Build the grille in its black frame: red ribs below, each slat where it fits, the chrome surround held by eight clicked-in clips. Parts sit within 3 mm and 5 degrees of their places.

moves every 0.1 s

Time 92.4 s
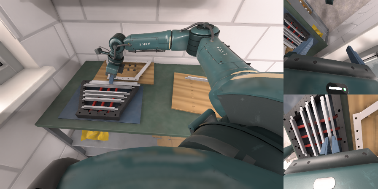C547 R459597361467594501509501600009e547536344 L405542274500600500418500443110e383499203 E465547

R467518495
R483514498
R495505500500499500500
hold
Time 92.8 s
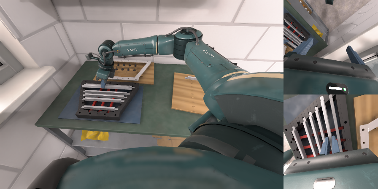C547 R447602360467594501507501600009e538538344 L405542274500600500418500443110e383499203 E465547

hold
R500505500
R500510500
R500513500
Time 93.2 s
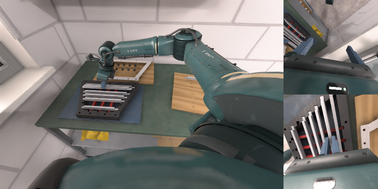C547 R447604360467594501507501600009e538539344 L405542274500600500418500443110e383499203 E465547

R500512500
R500508500
R499504500
hold
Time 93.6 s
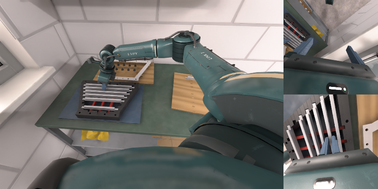C547 R447607360467594501507501600009e538541344 L405542274500600500418500443110e383500203 E465547

hold
R500502500500500500510
R500502500500500500507
hold
hold
